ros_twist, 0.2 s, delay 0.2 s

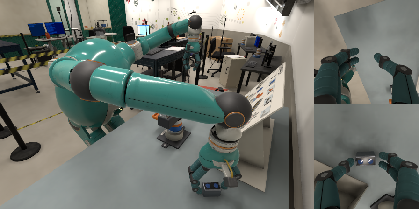R 666 -313 36, 0 -1 -100, -90 -44 0, 53, tips 0 -36 145, 12 34 147, -12 35 147. L 436 299 163, 1 0 -100, 89 -46 1, 32, tips 0 25 146, 12 -24 146, -12 -25 146. Base. Camera 652 -602 433, -38 78 -50, 90 43 -2

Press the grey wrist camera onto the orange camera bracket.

right_twist: {linear: {x: -0.001, y: -0.001, z: -0.002}, angular: {x: 0.00, y: 0.00, z: 0.00}}
right_gripper: {position: 0.039}
right_thumb: {thumb_x: 0.000, thumb_y: 0.011, thumb_z: -0.004}
right_index: {index_x: 0.000, index_y: -0.012, index_z: -0.002}
right_middle: {middle_x: 0.000, middle_y: -0.023, middle_z: -0.002}
left_twist: {linear: {x: 0.000, y: 0.000, z: 0.000}, angular: {x: 0.00, y: 0.00, z: 0.00}}
left_gripper: {position: 0.033}
left_thumb: {thumb_x: 0.000, thumb_y: 0.000, thumb_z: 0.000}
left_index: {index_x: 0.000, index_y: 0.000, index_z: 0.000}
left_middle: {middle_x: 0.000, middle_y: 0.000, middle_z: 0.000}
cmd_vel: {linear: {x: 0.000, y: 0.000}, angular: {z: 0.00}}
